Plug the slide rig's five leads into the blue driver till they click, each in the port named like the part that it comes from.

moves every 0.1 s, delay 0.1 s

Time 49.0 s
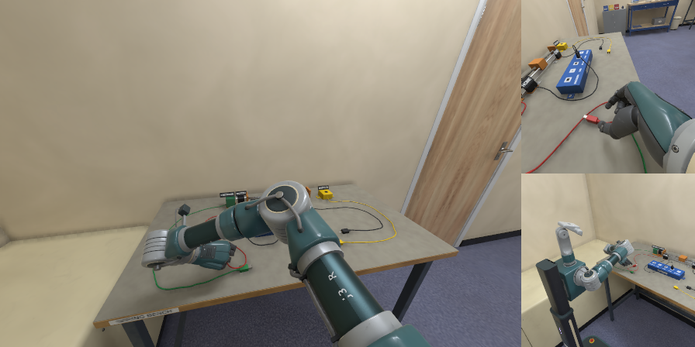C523 R471617359508574567599500488016t515525625i515569625m506543574r490540566l479539559e514552319 E483523

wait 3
R500501502
R500503507500501500500
R500505513
R501508517500501500500
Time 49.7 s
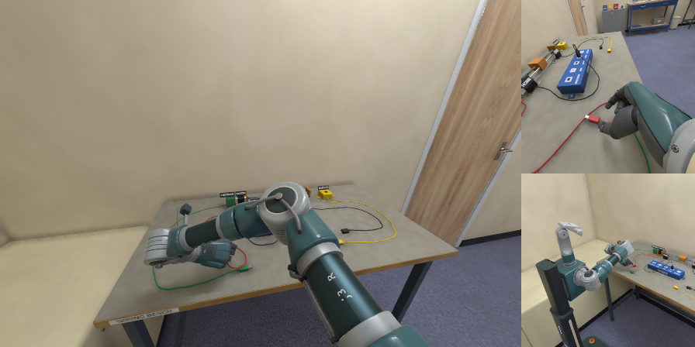C523 R471619363508574566599500487016t515525625i515569625m506543574r490540566l479539559e514554319 E483523

R501511517500501500500
R500513513501501500500
R500514506
R499513501
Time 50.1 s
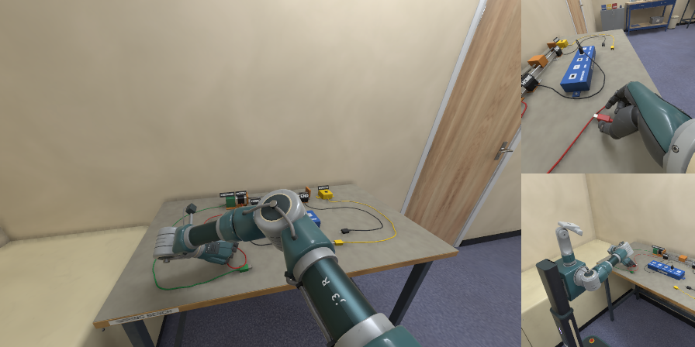C523 R472624369510574566599500486016t515525625i515569625m506543574r490540566l479539559e512558319 E483523

R500510499500500500500
R500506499
hold
hold
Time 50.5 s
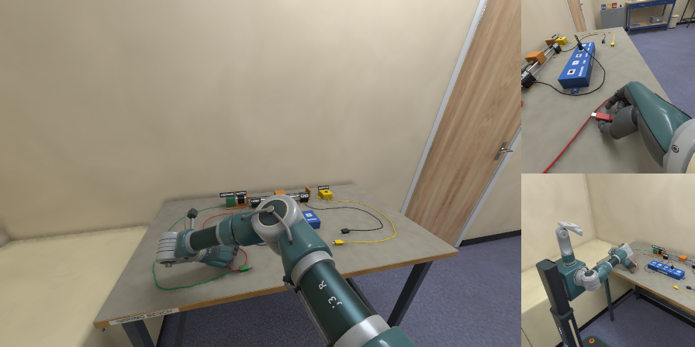C523 R472628369510574566599500486016t515525625i515569625m506543574r490540566l479539559e512560319 E483523

hold
Rt500506500i500496500
hold
Rt500505500i500496500
Rt500505500i500495500
